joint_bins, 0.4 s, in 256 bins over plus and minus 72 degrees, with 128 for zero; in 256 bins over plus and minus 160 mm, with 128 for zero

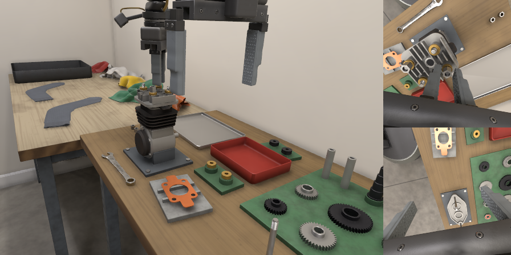R joints 132 41 -128 124 -66 21 -106, 442 -298 266, 0 0 -100, 100 6 0, 110. L joints 110 2 -110 96 -69 18 144, 494 21 202, 0 0 -100, 64 76 0, 21. Torso joints 767. Base. Camera 235 -590 339, 47 80 -37, 87 -49 3

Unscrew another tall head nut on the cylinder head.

128 128 128 128 128 128 128 255 135 125 117 130 141 133 44 50 128 128 128 128
